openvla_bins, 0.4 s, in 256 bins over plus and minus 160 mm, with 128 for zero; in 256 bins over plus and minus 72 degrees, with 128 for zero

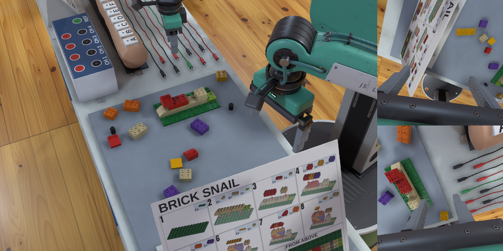R -48 -248 1340, 4 66 75, -21 -73 65, 49. L 173 4 881, 3 66 75, -61 -58 54, 110. Base. Camera 1020, -3 -66 -75

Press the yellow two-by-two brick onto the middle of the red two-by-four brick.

128 129 128 128 128 128 113 127 129 128 128 128 128 255 125 131 125
